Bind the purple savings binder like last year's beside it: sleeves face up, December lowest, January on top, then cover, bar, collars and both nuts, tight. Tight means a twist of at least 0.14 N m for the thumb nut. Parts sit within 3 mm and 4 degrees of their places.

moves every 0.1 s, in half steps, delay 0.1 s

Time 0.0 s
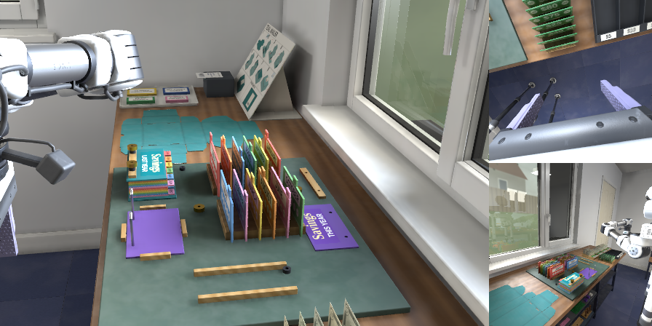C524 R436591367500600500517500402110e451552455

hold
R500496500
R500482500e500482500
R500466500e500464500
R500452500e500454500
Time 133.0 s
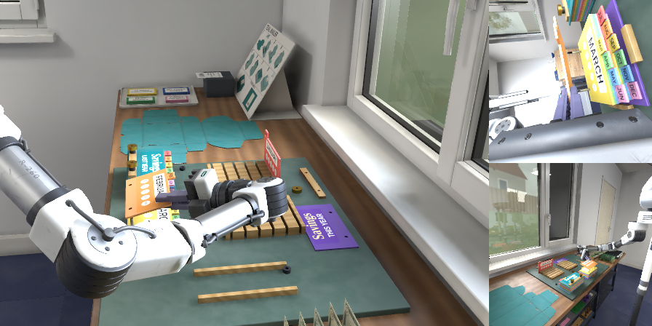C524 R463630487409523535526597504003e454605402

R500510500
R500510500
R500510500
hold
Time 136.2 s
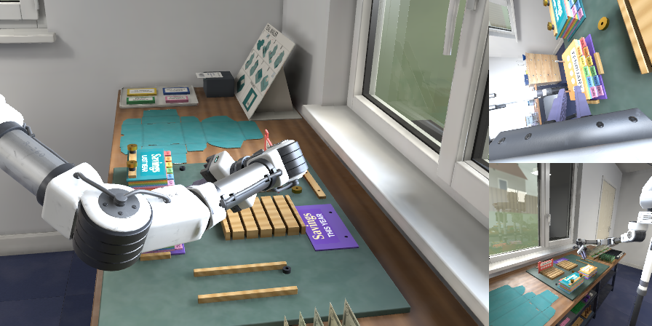C524 R478626489426556538564576511016e461591399

R527470529506500464500e512464496
R535478546506500464500e520468513
R547488567507500467500
R558498581506500471500
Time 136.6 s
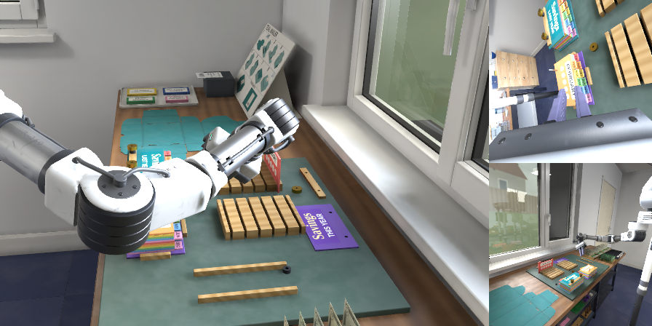C524 R485620497445573541582555514016e466584402

R564506590505502473500
R565510592504502474500e535482572
R564510594504502474500e533478575
R562510593506502475500e529480577
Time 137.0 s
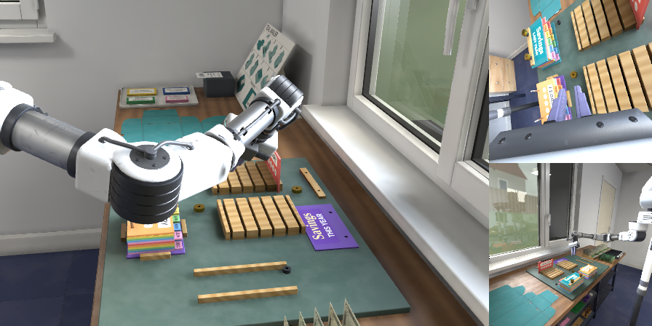C524 R499621516460581543592537516016e474580418

R565508592505500477500
R565510592503500476500
R565510592504502474500
R564508590506502475500
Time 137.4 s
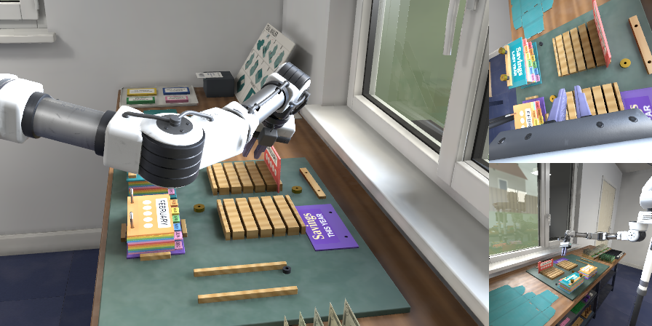C524 R513623537475585546597519518016e478577437

R561508588505502477500e505482586
R550510574503502480500
R538506552502502485500
R523504531501502491500
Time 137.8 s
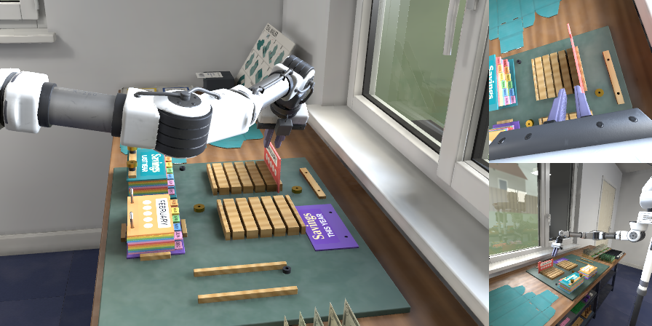C524 R525624554488587548598503518016e478574454

R511504512500500496500
hold
hold
hold
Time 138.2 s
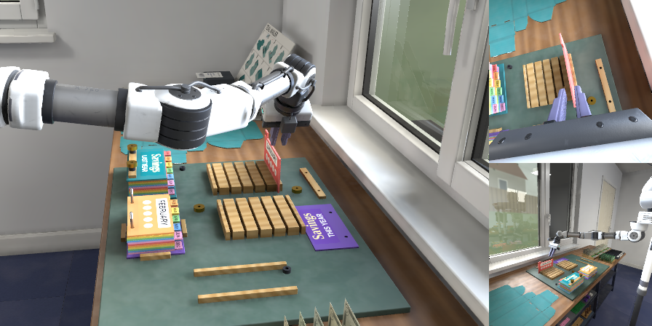C524 R527624556491587549598500518016e478574456

hold
R500518500
R501536498501502498500
R501550498
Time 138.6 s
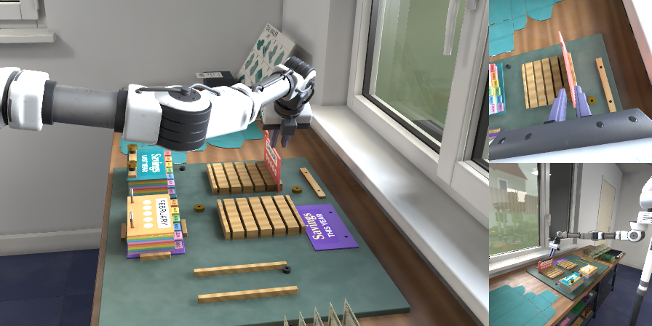C524 R527628556492587549599500517016e478576456

R501552498
R501544498e494514501
R501532498499502497500
R501516498
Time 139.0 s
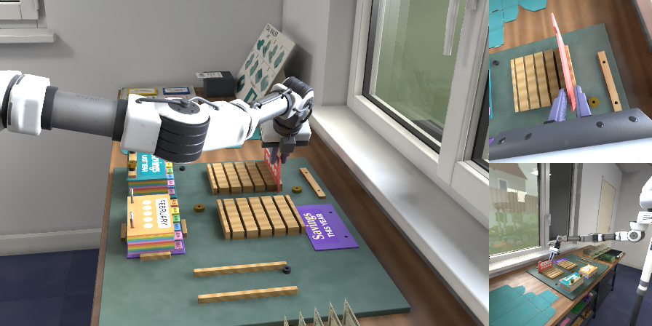C524 R527637556493587549599499516016e477580456

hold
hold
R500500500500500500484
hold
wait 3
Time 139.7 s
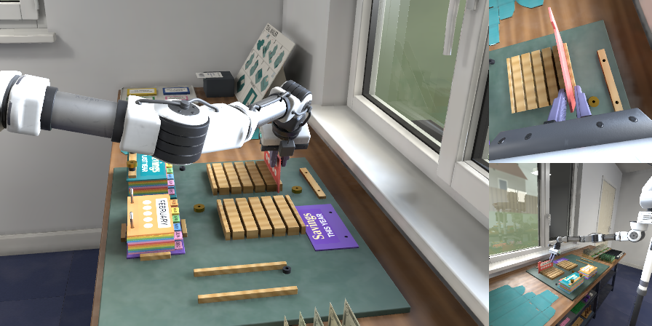C524 R527638556494587549599498516010e477580456

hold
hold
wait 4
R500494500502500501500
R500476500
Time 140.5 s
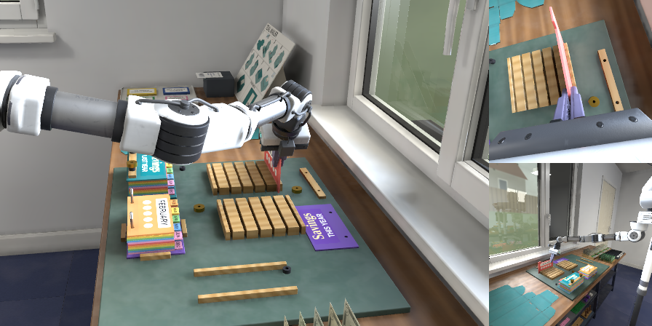C524 R527638556493587549599499517003e477580456

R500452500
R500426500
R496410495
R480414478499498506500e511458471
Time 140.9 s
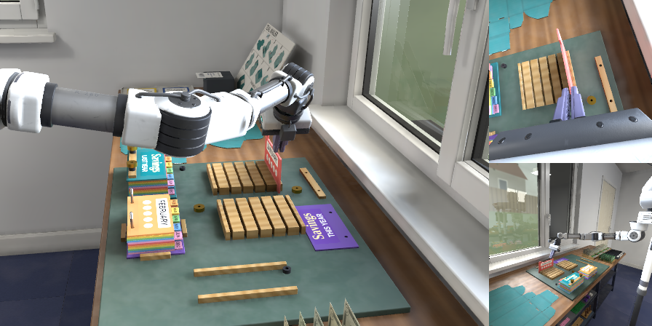C524 R527623555493586550599499516000e478574453

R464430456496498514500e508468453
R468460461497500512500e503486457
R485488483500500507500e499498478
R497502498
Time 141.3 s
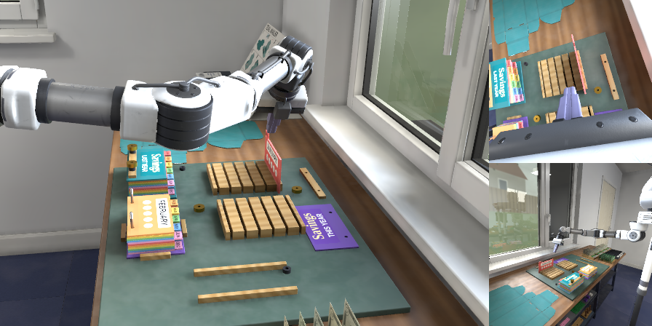C524 R521613549487586549598506516000e479570446

hold
hold
R506512509501500498510
R514528518500500496514
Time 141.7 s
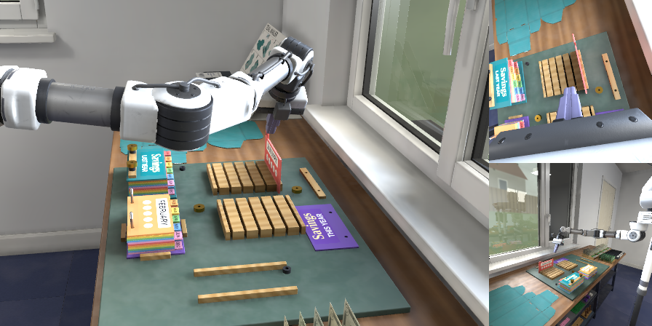C524 R522614549487586549598506517000e479570447

R520540524500500493500
R522542525501500491518
R518534523
R514524516500500496500
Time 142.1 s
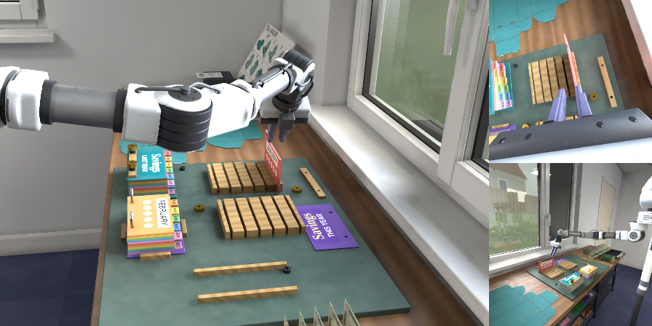C524 R526623555490587549599501517018e478573453

R507514507
hold
R500500500
hold
hold
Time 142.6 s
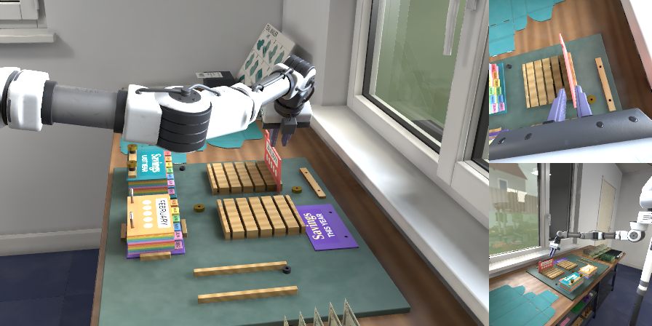C524 R527624556492587549599500517018e478574455

R500516500
R501534498
R501550498501500498500e497520498
R501554498e495520497
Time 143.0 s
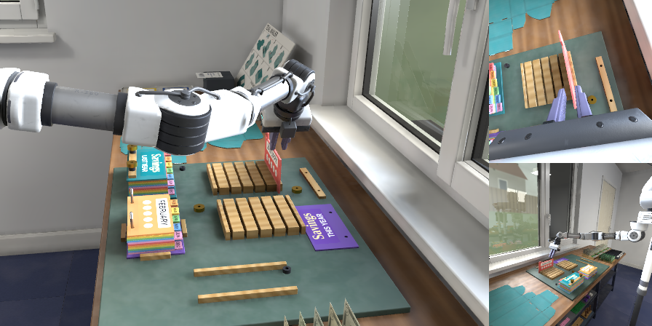C524 R527629556492587549599500517018e477577455

R501544498
R500530500
R500516500
R501506498501502498500
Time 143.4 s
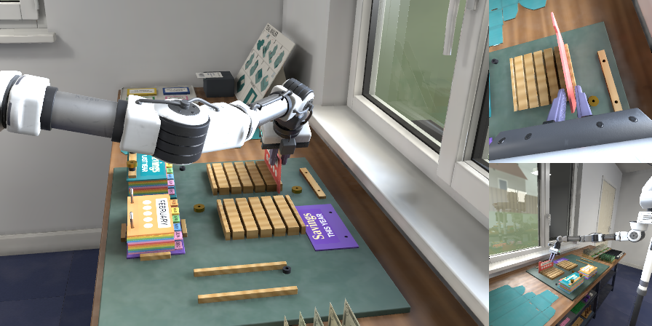C524 R527638555492587550599499517018e477580455

hold
R500500500500500500482
hold
hold
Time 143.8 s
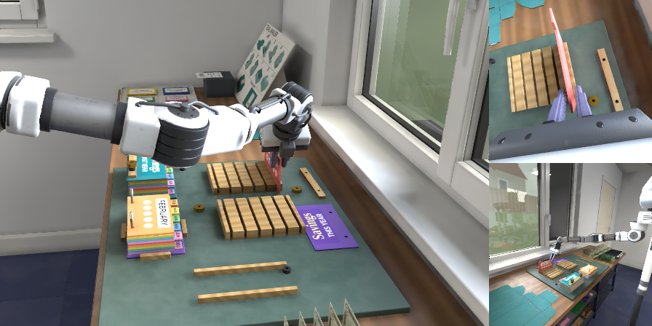C524 R527638555493586550599499517018e477581455

hold
hold
hold
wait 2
R500476500
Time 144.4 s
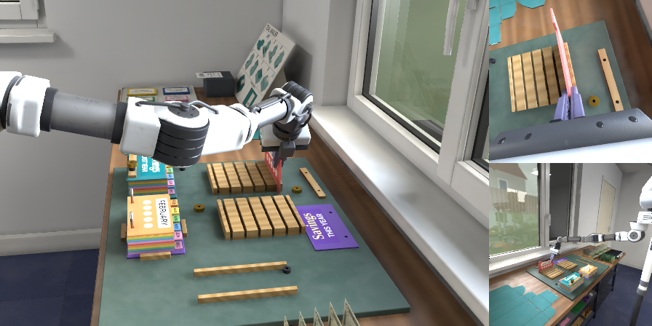C524 R527638555493586550599499517003e477581455

R500450500
R501424498
R498410496500500500500e512452489
R482412479499500506500
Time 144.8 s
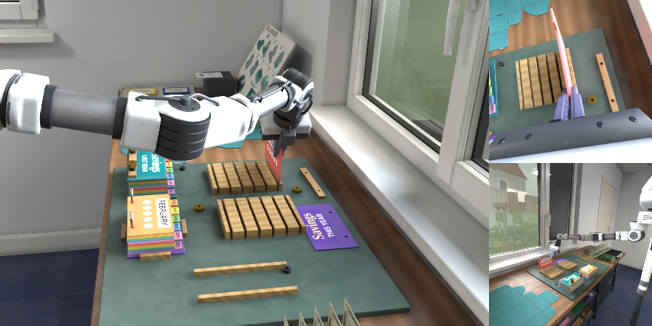C524 R527626555493586550599498516003e478573453

R464428456498500515500
R446454436496498521500
R434478424496498526500e498504423
R430488419496498528500e493512420
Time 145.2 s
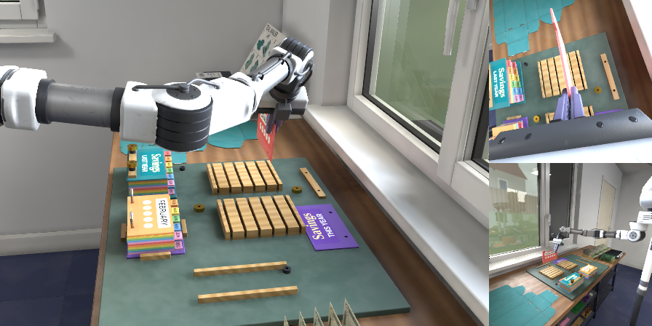C524 R518612545483586548598510517003e479571439

R430488416496498528500e489516423
R429488418495500527500e484520424
R429488418494500529500e480518426
R429488418495498530500e478518430
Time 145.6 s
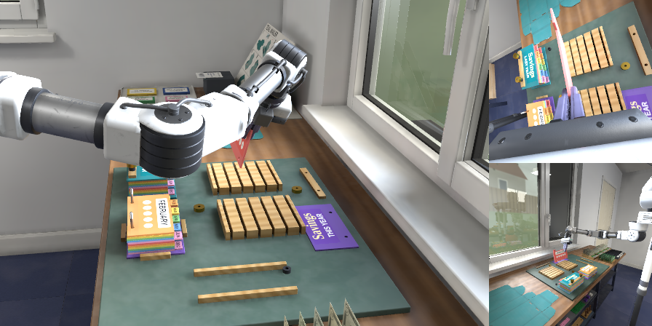C524 R503610527467583545594530516003e476574422

R429490418495498530500e474522432
R429494420494498532500e471526437
R433502425495498535500e470530446
R439512436494500536500e473532457
